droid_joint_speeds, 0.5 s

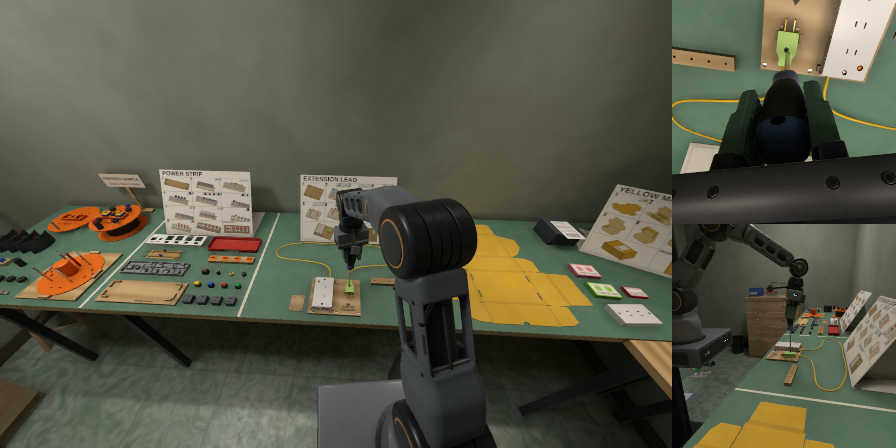R joints -11 27 95 0 68 -1, 497 86 199, -18 -3 -98, -20 98 0, 31. Torso joints 508. Base. Camera 24 162 745, 75 -4 -66, -6 -100 0

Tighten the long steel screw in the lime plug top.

[-0.11, -0.09, 0.15, -0.32, -0.20, -1.68, 0.77, 0.000, 0.000, 0.000, 0.000]
